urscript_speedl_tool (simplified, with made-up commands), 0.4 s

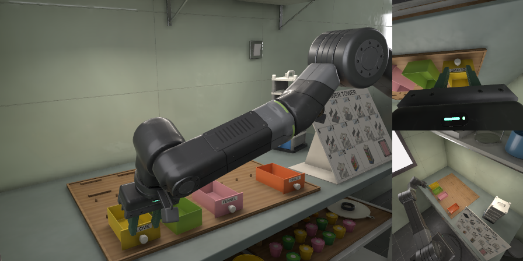R -118 346 593, -24 89 39, -85 0 -53, 41. Base. Camera 410, -1 24 97, 100 3 0

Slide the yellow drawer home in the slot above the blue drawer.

speedl(in_tool([0.025, -0.001, 0.074, 0.00, 0.00, 0.00]), a=5)
rq_move(161)
set_base([0.000, 0.000, 0.000])
